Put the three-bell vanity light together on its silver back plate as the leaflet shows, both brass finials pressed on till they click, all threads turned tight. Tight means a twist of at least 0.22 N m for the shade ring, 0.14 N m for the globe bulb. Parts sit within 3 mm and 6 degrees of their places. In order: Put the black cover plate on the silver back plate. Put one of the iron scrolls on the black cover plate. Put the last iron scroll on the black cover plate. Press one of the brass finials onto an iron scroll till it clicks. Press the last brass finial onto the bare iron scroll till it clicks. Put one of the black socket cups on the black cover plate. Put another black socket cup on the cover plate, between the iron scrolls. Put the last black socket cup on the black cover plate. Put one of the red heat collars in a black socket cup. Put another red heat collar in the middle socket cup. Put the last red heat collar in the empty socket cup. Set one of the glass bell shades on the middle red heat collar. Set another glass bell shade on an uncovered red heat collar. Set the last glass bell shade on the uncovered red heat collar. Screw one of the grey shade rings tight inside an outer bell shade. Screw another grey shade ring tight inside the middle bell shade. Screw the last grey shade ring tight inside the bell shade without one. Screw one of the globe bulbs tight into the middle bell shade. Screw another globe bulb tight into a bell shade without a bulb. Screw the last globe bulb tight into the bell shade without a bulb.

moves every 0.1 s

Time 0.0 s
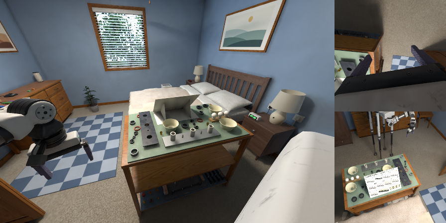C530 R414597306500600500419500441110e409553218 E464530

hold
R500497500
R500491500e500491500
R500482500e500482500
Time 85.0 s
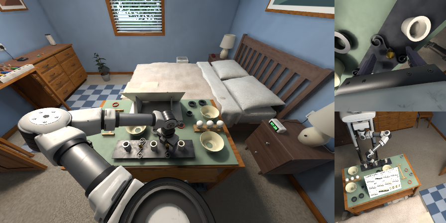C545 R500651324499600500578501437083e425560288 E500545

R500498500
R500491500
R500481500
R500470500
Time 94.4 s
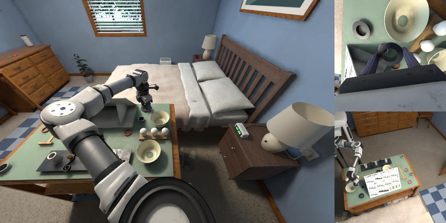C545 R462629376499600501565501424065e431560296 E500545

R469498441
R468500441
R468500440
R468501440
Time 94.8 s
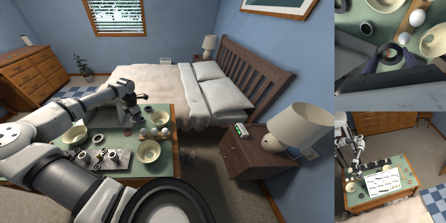C545 R450629352499600500565501424065e419556273 E500545

R469501441
R468502441
R468503441
R469506441500500499500
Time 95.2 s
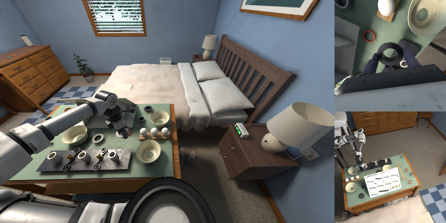C545 R438630328500600500565500424065e414554246 E500545

R469509442
R474513450
R480517463
R488515479
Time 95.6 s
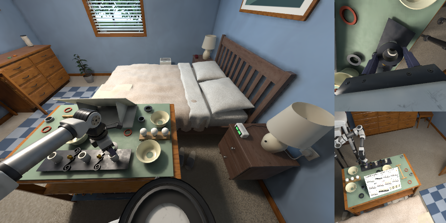C545 R429636310501600501565500424065e415557224 E500545

R495508491
hold
hold
hold
R500501499
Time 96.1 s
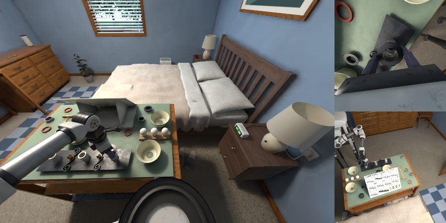C545 R428637308500600500565500424065e416557222 E500545

R501504497
R501508497
R501511499
R500512500
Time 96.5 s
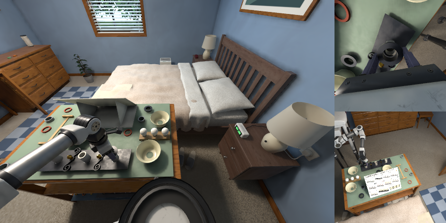C545 R428640307501600500565500424065e416559221 E500545

R500513500500500501500
R500516500
R500521500
R500523500
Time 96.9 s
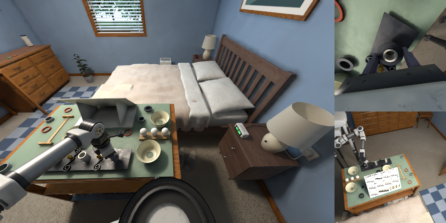C545 R428647307500600500565500424065e415562223 E500545

R500522500
R500516500
R500511500
R500506500
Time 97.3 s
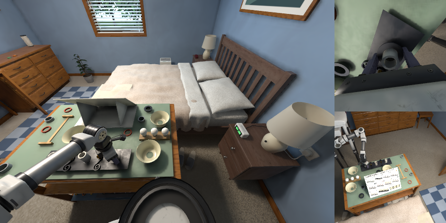C545 R428654307500600500565500424065e414566224 E500545

R500502500
hold
hold
R500500500500500500519
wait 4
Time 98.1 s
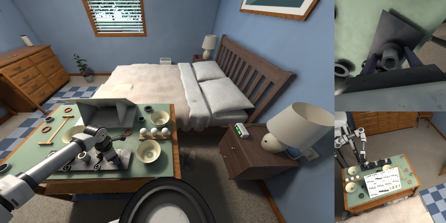C545 R428654307500600500565500424080e414566224 E500545

hold
R500490500
R500473500
R501454502
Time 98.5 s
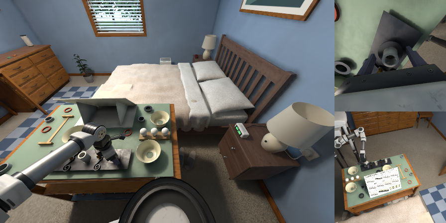C545 R428649307500600500565500424084e414563223 E500545

R502443505e507473497
R503438510e506475501
R505438515e506474508
R508441522e503478517
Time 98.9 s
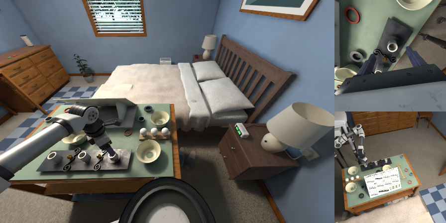C545 R429628310499600500565501424084e417552223 E500545

R511445529e498491527
R513450537e497493538
R515458545e499491548
R517466552e499499557
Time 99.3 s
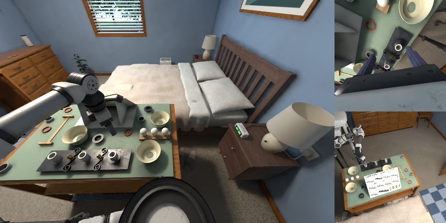C545 R434605325500600500565500424084e416548237 E500545

R519475556e502503561
R520483559
R520490560500500500500
R521495561
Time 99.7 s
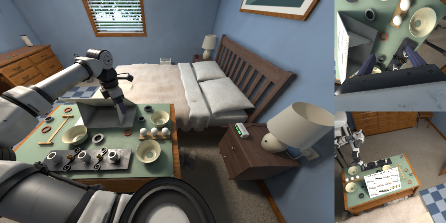C545 R442596349500600499565500424084e419547263 E500545

R521500561
R520504561
R520509561
R520515560
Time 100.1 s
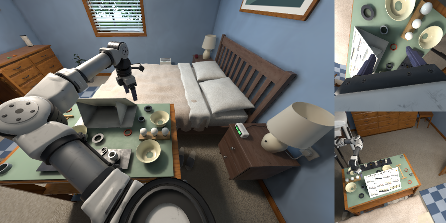C545 R449596371500600499565499424084e429549287 E500545

R519522558
R517531553
R515540548
R513548542
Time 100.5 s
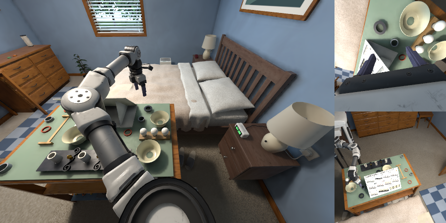C545 R457608395500600499565499424084e442557308 E500545

R510554535
R507560526
R505563519
R503561513
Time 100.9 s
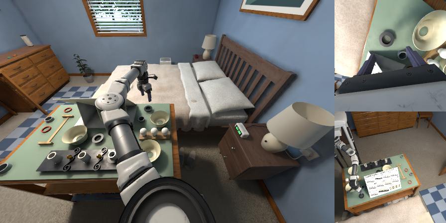C545 R460631407500600499565499424084e452570318 E500545

R501555508
R500543504
R499530501
R499517500
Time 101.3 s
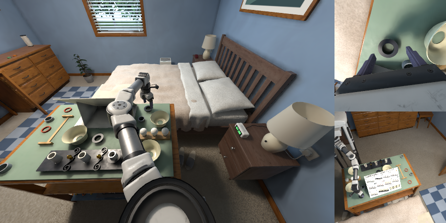C545 R461649409500600500565500424084e455580320 E500545

R500507500
R500502500
hold
hold
hold
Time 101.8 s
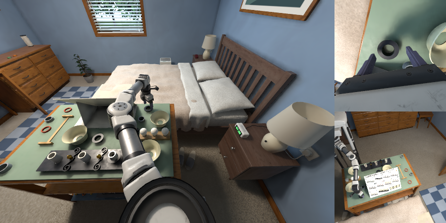C545 R461651409500600500565500424084e455581320 E500545

R498502501
R497505502
R496507502
R497508502
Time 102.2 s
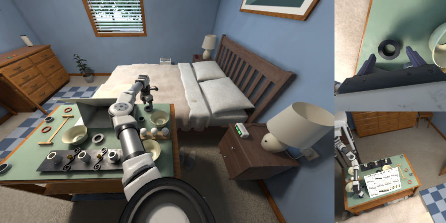C545 R460652410500600500565500424084e456582321 E500545

R498513501
R499518501
R500517500
R500511500
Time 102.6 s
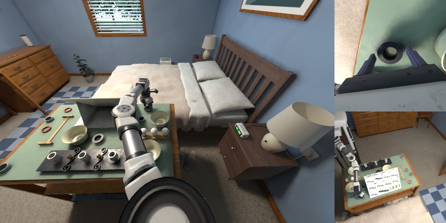C545 R459659410500600500565500424084e457585321 E500545

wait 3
R500500500500500500460
R500500500500500500460
R500500500500500500460
hold
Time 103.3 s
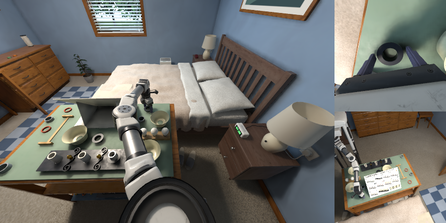C545 R459660410500600500565500424084e458586321 E500545

hold
R500500500500500500460
R500500500500500500490
R500500500500500500490
R500489500500500500490
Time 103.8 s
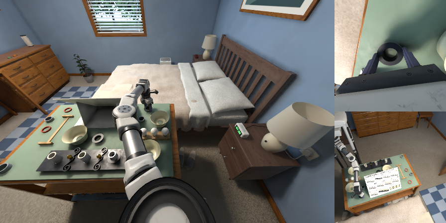C545 R459660410500600500565500424065e458586321 E500545

R499470499
R498450498
R497439496
R496436494
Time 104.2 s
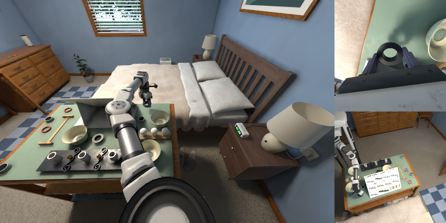C545 R459643409500600501565501424065e454577320 E500545

R494436490
R491438486
R487439481
R483443475
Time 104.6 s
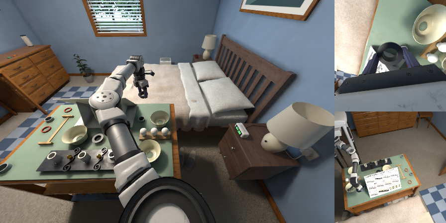C545 R455617404499600501565501424065e448563314 E500545

R479447469
R474454463
R470461458
R467471453
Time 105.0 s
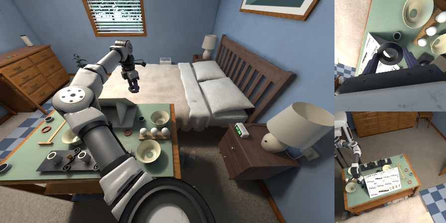C545 R445598390499600501565501424065e437552301 E500545

R465479450
R463488448
R462494447
R462498446
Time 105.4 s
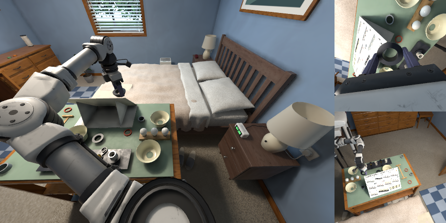C545 R431592369499600501565501424065e425547280 E500545

R462500446
R462501446
R462502446
R462505446
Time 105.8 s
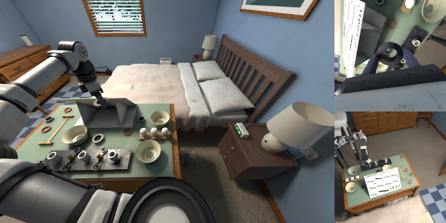C545 R416592346499600500565501424065e418547258 E500545

R462508447
R463514448
R465521450
R468531454
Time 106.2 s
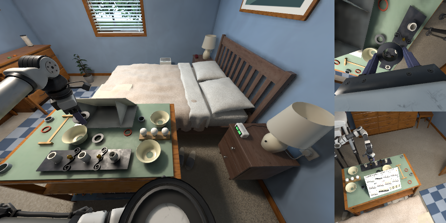C545 R402597325500600500565500424065e415551237 E500545

R470539458
R475548465
R481554473
R487557481
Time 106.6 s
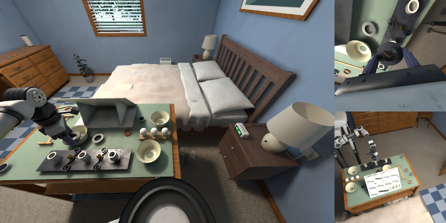C545 R392616310500600500565500424065e414562224 E500545

R491556488
R495546494
R499532498
R500518499
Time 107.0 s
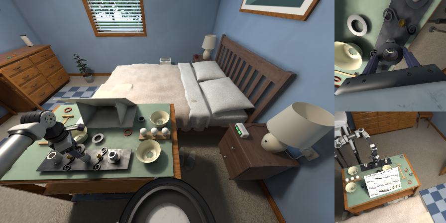C545 R389635307500600500565500424065e414571221 E500545

R500508499
hold
hold
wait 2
R500501500
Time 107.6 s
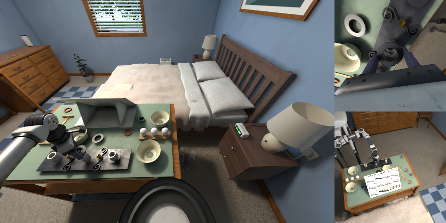C545 R389637306500600500565500424065e414572220 E500545

R500503499
R500508499
R499511499
R499512500
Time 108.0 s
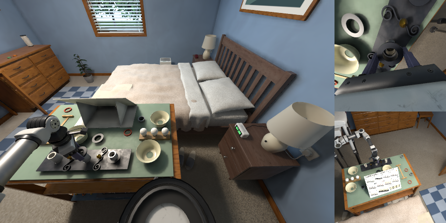C545 R389640306500600500565500424065e414573220 E500545

R500512500
R501516500
R500521500
R500523500
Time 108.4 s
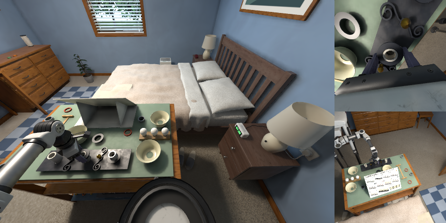C545 R389647306500600500565500424065e413576221 E500545

R500522500
R500517500
R500512500
hold
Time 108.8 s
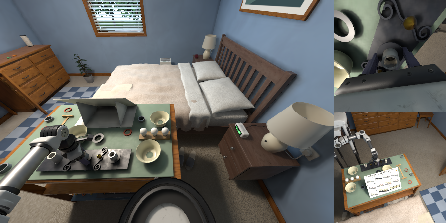C545 R389654306500600500565500424065e413580221 E500545

R500502500
hold
hold
R500501500500500500519
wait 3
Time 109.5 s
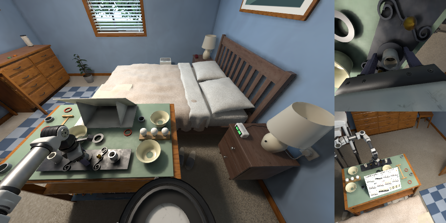C545 R389654306500600500565500424077e413580221 E500545

hold
hold
R500489500
R500471502
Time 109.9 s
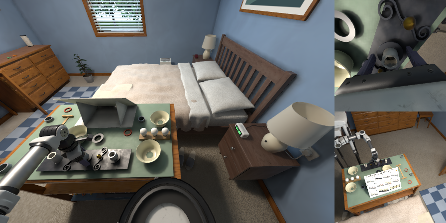C545 R389651306500600500565500424084e413580221 E500545

R500456512
R500452528
R501463546
R501481560
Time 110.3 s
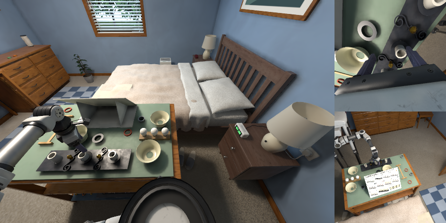C545 R389635319500600500565500424084e412571230 E500545

R501506561
R500529554
R500541537
R500540520
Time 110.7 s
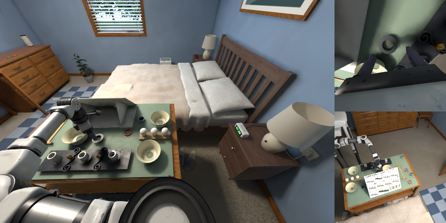C545 R389645339500600499565499424084e411576251 E500545

R499529506
R499515501
hold
hold
hold
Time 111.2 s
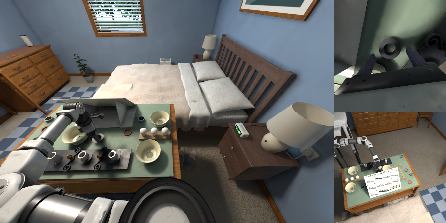C545 R389651339500600500565500424084e411580254 E500545

hold
R499505500
R499511500
R499518500
R500520501
